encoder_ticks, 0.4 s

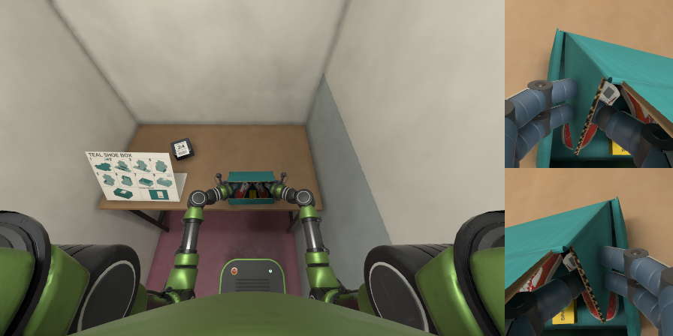R joints -1 -14 104 65 -59 59, 521 -97 148, 68 22 -70, 3 -96 -28, 0, tips 0 0 142, 12 16 146, -12 19 146. L joints 1 -14 105 66 -60 58, 518 107 148, 69 -22 -69, -2 -96 28, 0, tips 0 -1 142, 12 -17 145, -12 -19 145. Torso joints 749. Base. Head 0 57. Camera 100 0 941, 54 0 -84, 0 -100 0
2035,1892,3235,2789,1377,2719,0,0,0,142,12,16,146,-12,19,146,2054,1884,3240,2797,1367,2708,0,0,-1,142,12,-17,145,-12,-19,145,749,0,0,2048,2048,2697

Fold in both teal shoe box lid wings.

2037,1862,3180,2887,1432,2541,0,0,7,139,12,8,144,-12,14,144,2058,1857,3183,2893,1418,2531,0,0,-7,139,12,-9,143,-12,-14,143,749,0,0,2048,2047,2697
